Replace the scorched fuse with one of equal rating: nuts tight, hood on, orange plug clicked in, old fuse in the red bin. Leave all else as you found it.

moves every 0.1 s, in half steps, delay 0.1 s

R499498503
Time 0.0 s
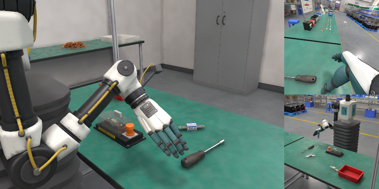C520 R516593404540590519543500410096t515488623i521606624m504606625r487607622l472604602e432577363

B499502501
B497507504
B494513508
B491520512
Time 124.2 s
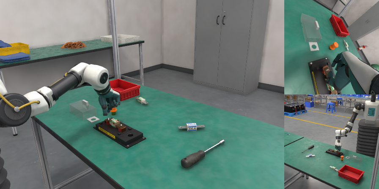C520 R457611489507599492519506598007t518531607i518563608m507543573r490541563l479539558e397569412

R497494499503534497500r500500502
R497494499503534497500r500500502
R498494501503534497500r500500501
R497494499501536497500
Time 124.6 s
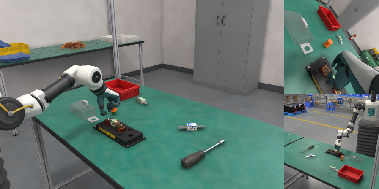C520 R457610489507600493543503590007t518531606i518563608m507543574r490540566l478539560e391571412

R496494500501536497500
R497496499502534495500
R497496499502534495500
R497496499501530497500
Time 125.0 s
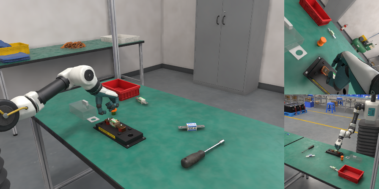C520 R457610489507599493566501575007t518531606i518563608m507543574r490540566l478539560e386573415

R498494501501526497500
R498496501501520497500
R497496499500512500500
hold
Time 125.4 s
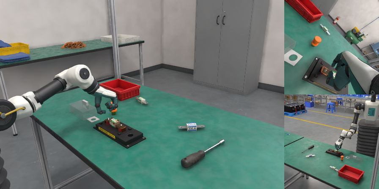C520 R457610489507599493578499562007t518531606i518563608m507543574r490540566l478539560e382574418

hold
hold
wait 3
R513498484
R526498469
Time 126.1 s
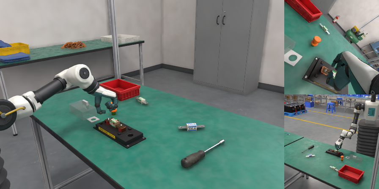C520 R457610488507599492579500562007t518531606i518563608m507543574r490540566l478539560e382574419

R522496475
R507496491
hold
hold
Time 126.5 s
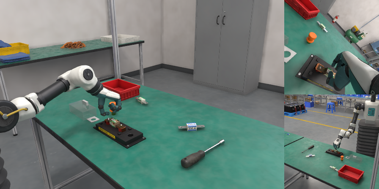C520 R461610484507599492579500562007t518531606i518563608m507543574r490540566l478539560e386573414

hold
hold
hold
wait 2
R495506504496496495500
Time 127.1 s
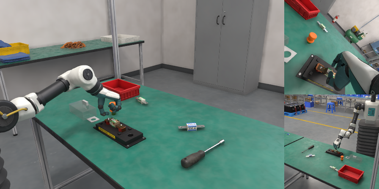C520 R461610484507599492579500562007t518531606i518563608m507543574r490540566l478539560e385573414

R494516507492490492500
R493520505491490495500
R495518504494492496500
R496518502
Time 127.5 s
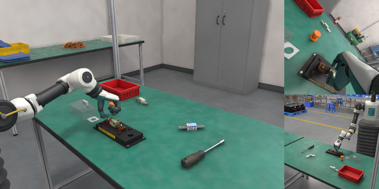C520 R461613485511599488575500566007t518531606i518563608m507543574r490540566l478539560e384573416

R498516501499498498500
R497514499
R498510501
R497506499
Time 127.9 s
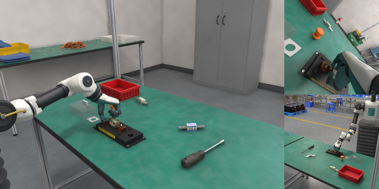C520 R461617485512598487574500568007t518531606i518563608m507543574r490540566l478539560e383574416

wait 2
R498496501
Rt500505500i501495500
hold
Ri501495500
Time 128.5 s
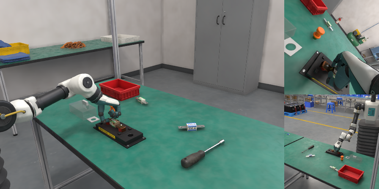C520 R461618485512598487574500567006t518531606i518562608m507543574r490540566l478539560e383574416

Ri500500499
hold
Rt499502500
Rt499498500i500497499r500500499
Rt500499499m500500498r500500497l501501498
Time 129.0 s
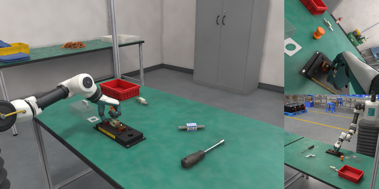C520 R461618485512598487574500567001t518536606i518562608m507543574r490540566l478539560e383574417

Ri500496499m500500497l501500497
Rm500500497r500500497l501500497
Rt500501500i500498500m500500497r500501497l500500498
Rl500501498
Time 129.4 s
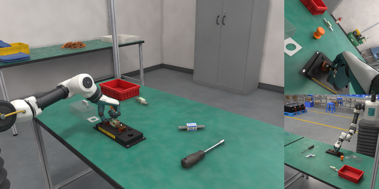C520 R461618485512598487574500567000t518535605i518558607m507543571r490540563l479539557e383574416

Rm500500498
Ri500499500
Rt499501500
Ri500499500
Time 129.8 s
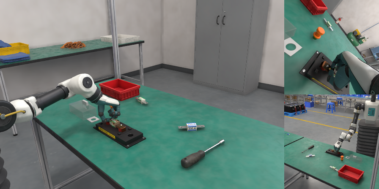C520 R461618485512598487574500567000t518536605i519556607m507543568r490541561l479540555e383574416

R498496501t500502500i500499500
R498494501
R498492501i500499500
R498490501
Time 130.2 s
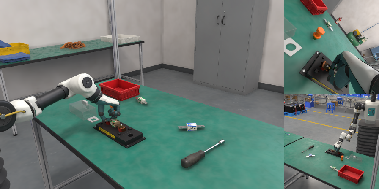C520 R461618485512598487574500567000t518537606i519555607m507543568r490541561l479540555e383574416

Ri500499500
R496494502t500501500i500499500
R496494502
Rt499504501i500496501m499500506r500499505l500499504
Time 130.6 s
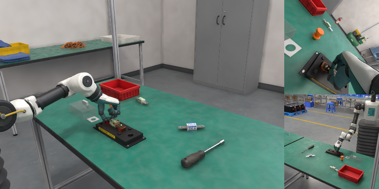C520 R461617485512598487574500567000t518538606i519555607m507543568r490541561l479540555e383574417

hold
Rt500501500i500499500
Rt501501498i501498497m500501501
Rt501502498i501497497m500500497r500500497l501501498
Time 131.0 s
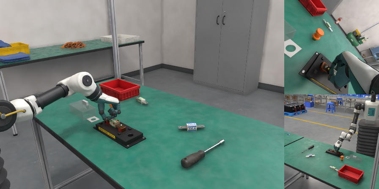C520 R460616486512598487574500567000t517540607i519553609m506543574r490540566l478539559e383574417

Rt501503498i501496498
Rt500503499m500500497r500500497l501500497
Rm500500497r500500497l500500498
Ri500497499m500500497l500500498
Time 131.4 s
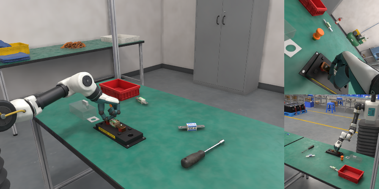C520 R460617485512598487574500567000t518540606i520552607m506543570r490540563l479540557e383574417

Rm500500497r500501498l500500498
R497496499500498500500
R497496499501492502500t500500499i500500499m500500501r500501500l501500500
R498496501499486503500t500495501i499506500m500500502r500500502l500500502
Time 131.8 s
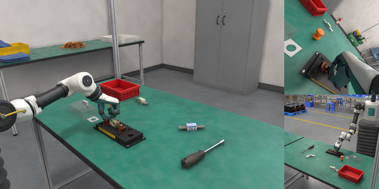C520 R460617485512599487573500569000t517540606i519552608m506543567r490541560l479540554e383574417

R497494503500478504500t500492502i499509500m500498504
R495492504500472504500t500493501i499508501m500499504r500500502
R495492504500468504500i499505500r500500502l500500502
R495494504501468506500m500501502r500500502
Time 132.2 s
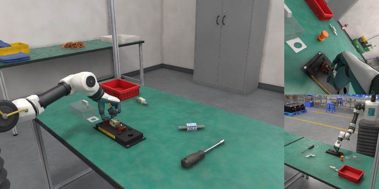C520 R460616486511599489559502580003t517533607i518560608m506542572r490541563l478540556e386573414

R497492503501470506500r500500502l500500502
R494494502500476504500m500501502r500500502
R496494502500482504500
R496496502500490504500l501500501
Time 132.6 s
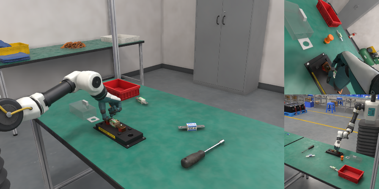C520 R459616487509599491542505591005t517532607i518562608m506543573r490541565l478540559e390572412

R498496501501496502500
R498498501500498500500
Rl500499500
hold
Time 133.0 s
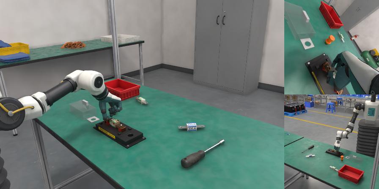C520 R459615487508599491538505592006t517532607i518562608m506543574r490541566l479540559e392571412

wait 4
R497502499
R497508499
R497512499
R498510501
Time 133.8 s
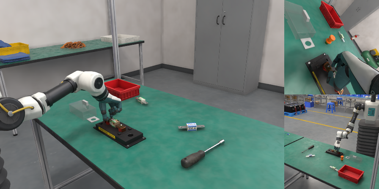C520 R459617487508599491538505592006t517532607i518562608m506543574r490541566l479539559e392571412

hold
hold
hold
Rt500505500i500496501
hold
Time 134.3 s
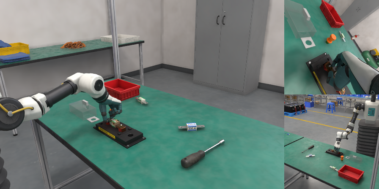C520 R459618487508599491538505592005t517532607i518562607m506543574r490541566l479539559e392571412

Ri500495500
R497500499i501495500
Rt500498500i500499500
Rt500499498i500498499m500500499
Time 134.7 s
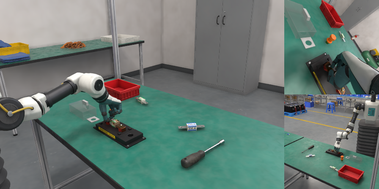C520 R459618487508599491538505592000t517536607i519557608m506543574r490541566l479539559e392571412

Rt500501498i500497498m500500497r500500497l501500498
hold
Rt501503499i501497499m500500497r500500497l501500497
Rm500500497r500500497
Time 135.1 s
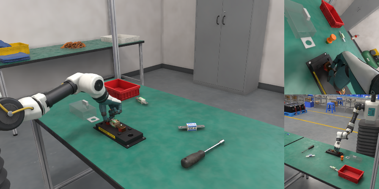C520 R459618487508599491538505592000t518535605i519556607m506543571r490541563l479539558e391571412

Rt500503499m500500497l500500497
Ri500496499m500500497r500500497
Rm500500497r500500497l500501498
hold
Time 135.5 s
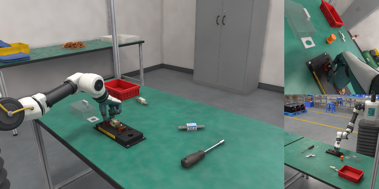C520 R459618487508599491538505592000t518536605i519556607m506543567r490540560l479539554e392571412

Rm500501498r499501498l500501499
R497496499
R497492499
R498488501r500501499l500501499
R498484501t500502500i500498499m500500501r500501500l500501500
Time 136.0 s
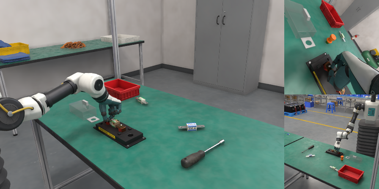C520 R459618487508599491538505592000t517536606i519556608m507544565r490541558l478540553e392571412

R498482501m500500502r500500501l501500501
R498482501r500500502
R498486501i501497499m500500502l501499502
hold
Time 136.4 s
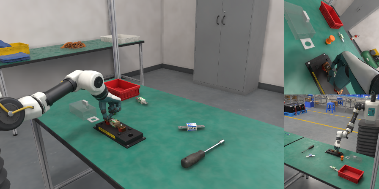C520 R459615487508599491538505592000t517536606i519556608m507544567r490542559l479540553e392571412

hold
hold
R494484496500502500500
R490474491503506501500
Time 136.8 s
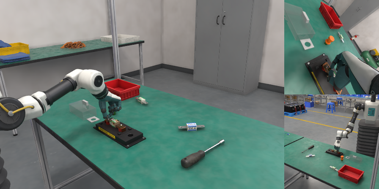C520 R459614487508599491538505592000t517535607i519555608m507544568r490542560l479540555e392571412

R475480476506514504500
R457492460509522507500
R448502450512526508500
R448512448509524507500
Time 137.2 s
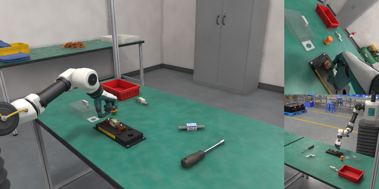C520 R454611482505600495547503588000t517535607i519555608m507544568r490542560l479540555e389573404

R449526452507516506500t501503498r500500501
R455536461503506503500t501504498i500497498r500499500
R462542466m500500499r500500499l500501499
R469540472
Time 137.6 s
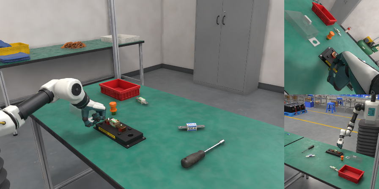C520 R443617472500600500558500582000t518536606i519555608m507544568r490541560l479540555e380574390

R480532484
R489524494m500500499
R495518498
R498518501
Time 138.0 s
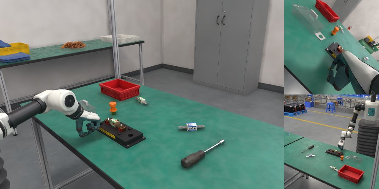C520 R438624468500600500558500582000t518536606i519555608m507544567r490542559l479541554e374574386

R499516503
R499514503
hold
hold
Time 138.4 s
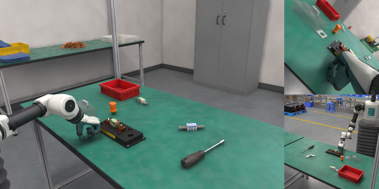C520 R438629467500600500558500582000t518536606i519555608m507544566r490542559l479541554e373575387

R498500501500502500500
Rt500503499m500500501
Rr500500501
Rt500502499i500498499
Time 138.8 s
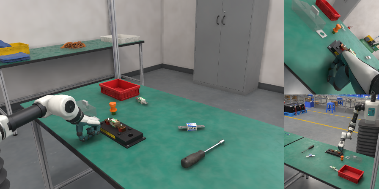C520 R438629467500600500558500581000t518535606i519555608m507544566r490542559l479541554e373575387

Rt500501500i500499500r499500500
Rt500499500i500501500m500500499r500500499
Rt500496501i499503500
Rt500494501i499505500
Rt500497500
Ri499504500m500500502r500500502l500500502
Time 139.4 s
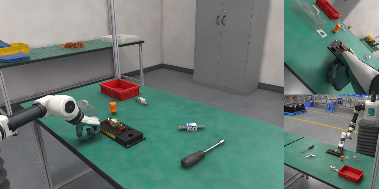C520 R438629467500600500558500581004t517532607i518558608m507544566r490542559l479541554e373575387

Ri500503500m500500506r500498503
Rr500498504
Rm500500505l500500502
Rr500500502
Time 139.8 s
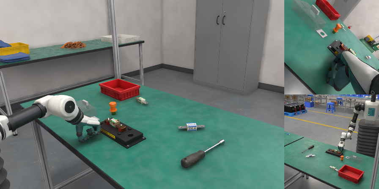C520 R438629467500600500558500581007t517531607i518563608m507544571r490540562l478541556e373575387

Rr500500502l500500502
Rm500500501
Rr500500502
Rr500501501l501498502
hold
R501498502l500499501
hold
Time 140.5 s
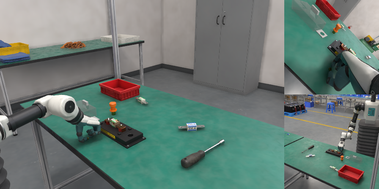C520 R438629467500600500558500581007t517531607i518563608m507544574r490540566l479539560e373575387

R499498503
hold
Rl501500500
R498490501
R498474501
R501460502
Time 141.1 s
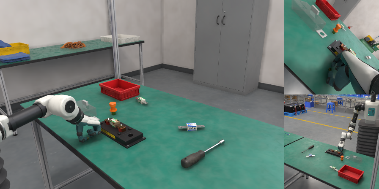C520 R438629468500600500558500581007t517531607i518563608m507544574r490540566l479539560e373575387

R503452501501504502500
R512440502502512506500t500502499i500498499
R526426504505520507500t500504498i500496498m500500497r500500498l500500498
R543430508506526508500t500501499i500499499m499500500r499500500l500499500
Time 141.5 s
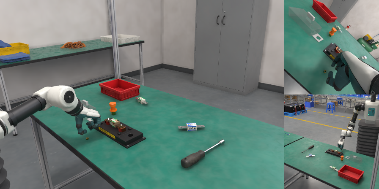C520 R440618468498600501562500579006t517532606i518562608m507544574r490540566l479539560e377574385

R562448508507530510500t500503499i500498499m500500499r500500499l500500499
R576474511507530510500i500498500m500500497r500500497l500500497
R587494511507528510500l501500497
R588504513506526508500t500499501i500500501m500500502r500500502l500500502
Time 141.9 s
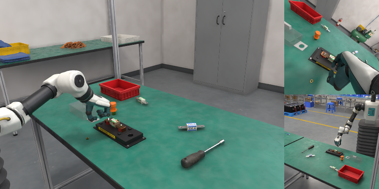C520 R452608469492599507577502564001t518535605i518560606m506544572r490540564l479539558e390570386

R579504512505524507500i500502501m500500502r500500502l500500502
R558502508504520505500t500498501m500500502r500500502l500500502
R536500504503512503500m500500502r500500501l500500501
R519498503503506501500
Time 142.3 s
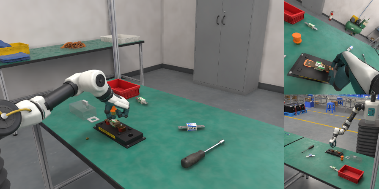C520 R470609472487598513587505549003t517534606i518560607m507544572r490540565l479539559e400567393

R505498502r500500501
hold
hold
hold
hold
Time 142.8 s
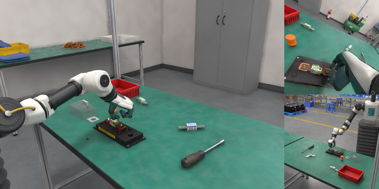C520 R472609472487598514588505547003t517534606i518561608m507543574r490540566l478539559e401566395

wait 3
R497502499498508501500
R497508499496516502500
R496514502496522502500
R496518502497528503500
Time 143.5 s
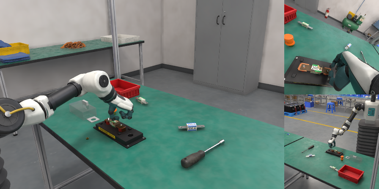C520 R472610472487598514591506542003t517534606i518561608m507543574r490540566l478539559e400567396

R496520502497526503500
R496518502496520502500
R497516499496512502500
R497516499498506501500
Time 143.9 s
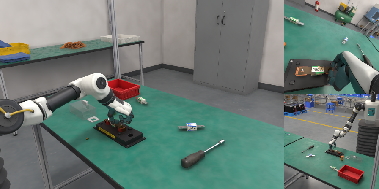C520 R472615472488598514597509525003t517534606i518561608m507543574r490540566l478539559e396569402

R498514501
R498512501
R498506501
hold
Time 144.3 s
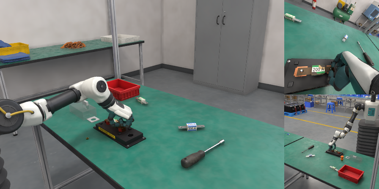C520 R472618472488598514597509522003t517534606i519560607m507543574r490540566l478539559e395570403

Ri499501502
hold
Rt500505501i500497502
R496498500t500505500i500496501
R496496500t500504500
Rt500498499i500499500
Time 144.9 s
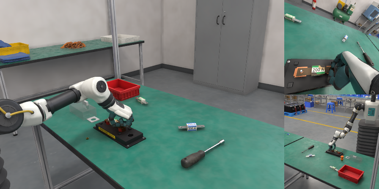C520 R472618472488598514597509522000t517536607i518558608m507543574r490540566l478539559e395570404

Rt501501498i501496498m500500499r500500499l501500499
Rm500500497r500501498l501501498
Rt501503499i501495498r500500497
Rt500504499m500500497r500500497l500500498
Rt500505498i501494497m500500497r500500497l500500498
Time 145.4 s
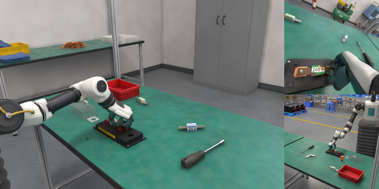C520 R472618472488598514597509522000t518536606i519557608m507544572r490541564l479540558e395570403

R496498500502494499500m500500497l500500498
R498498501505460496500t500506497i501493496m500500497r500501498l500501498
R498498501509424490500i501492496r500501498l500501498
R498498501512414486500t501507496i502491495
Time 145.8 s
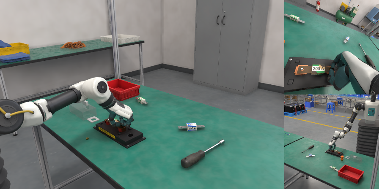C520 R472618472487598514594508534000t518537606i518557608m507544568r490541561l479540555e397569401

R498498501512418488500m500501499r499501498l500500499
R498498501511424489500
R496498502509426490500t501508496i502489494m500501498l500500499
R496500502509426490500
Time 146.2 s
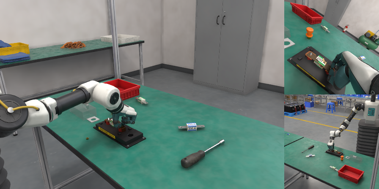C520 R473618472488598514557496582000t518537605i519558608m507544566r490542559l478541554e406563392

R494500502509426492500t501509496i501488493r500501498l500501499
R494500502511424491500
R496500502511424491500m500500499l500501499
R496500502508448492500t501504498i502494497r500499500
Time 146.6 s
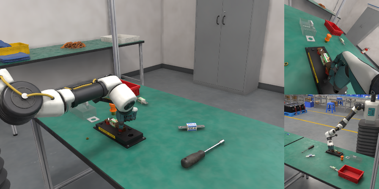C520 R473618473488598513505487599000t517537605i518558608m507545565r490543557l478541552e416556399

R494500501503478497500t499500500i501500500m500500501r500499501l500499501
R495500498497518503500t500498500i501503500m500500501l500499501
R494500496492552508500
R496498495491570508500t500498500
